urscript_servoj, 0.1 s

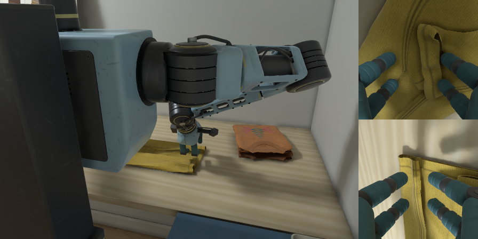R joints 90 51 -125 141 -158 76 107, 399 -155 52, 61 0 -79, -79 -1 -61, 22, tips 19 -19 131, 19 19 131, -19 20 131, -19 -20 131. L joints 90 41 -110 115 -91 69 108, 375 107 40, -11 -8 -99, 80 58 -14, 50, tips 19 33 131, 19 -33 131, -19 -33 131, -19 33 131. Torso joints 679. Base. Camera -358 -349 465, 88 28 -38, 30 -95 -2
servoj([1.5719, 0.8937, -2.1843, 2.4523, -2.7498, 1.3240, 1.8621]) # right
rq_move(204) # right
set_thumb([0.019, -0.019, 0.131]) # right
set_index([0.019, 0.019, 0.131]) # right
set_middle([-0.019, 0.020, 0.131]) # right
set_ring([-0.019, -0.020, 0.131]) # right
servoj([1.5724, 0.7155, -1.9218, 1.9986, -1.5880, 1.2036, 1.8928]) # left
rq_move(141) # left
set_thumb([0.019, 0.033, 0.131]) # left
set_index([0.019, -0.033, 0.131]) # left
set_middle([-0.019, -0.033, 0.131]) # left
set_ring([-0.019, 0.033, 0.131]) # left
set_torso([0.679])
set_base([0.000, 0.000, 0.0000])

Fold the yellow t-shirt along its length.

rq_move(205) # right
set_thumb([0.019, -0.020, 0.131]) # right
set_ring([-0.019, -0.019, 0.131]) # right
servoj([1.5687, 0.7035, -1.9233, 2.0300, -1.6043, 1.2000, 1.9390]) # left
rq_move(140) # left
set_base([0.000, 0.000, -0.0001])
